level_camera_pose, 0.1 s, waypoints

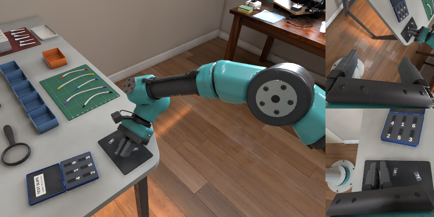R -109 602 432, -48 65 -59, -77 0 63, 7. L -72 392 56, -29 83 48, 33 -39 86, 94. Camera 643, 1 69 72, 100 -2 0
R473650358452565441423500563007 L482598264471583548533461586094

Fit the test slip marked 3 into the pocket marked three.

R466645357447565445428500570007
